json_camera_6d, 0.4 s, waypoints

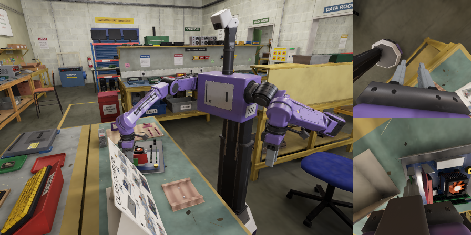R -233 216 978, 2 94 34, -11 -34 93, 1. L 370 169 762, 1 94 34, -63 27 -73, 33. Base. Camera 599, -2 -94 -34
{"right": {"position": [-0.233, 0.216, 0.978], "rotation": [-0.994, 0.056, -0.098, -0.111, -0.339, 0.934], "gripper": 0.001}, "left": {"position": [0.370, 0.169, 0.762], "rotation": [0.778, 0.204, -0.594, -0.628, 0.273, -0.729], "gripper": 0.033}, "base": [0.000, 0.000, 0.000]}

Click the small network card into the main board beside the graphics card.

{"right": {"position": [-0.232, 0.228, 0.981], "rotation": [-0.995, 0.047, -0.092, -0.103, -0.334, 0.937], "gripper": 0.000}, "left": {"position": [0.370, 0.169, 0.762], "rotation": [0.778, 0.204, -0.594, -0.628, 0.272, -0.729], "gripper": 0.033}, "base": [0.000, 0.000, 0.000]}
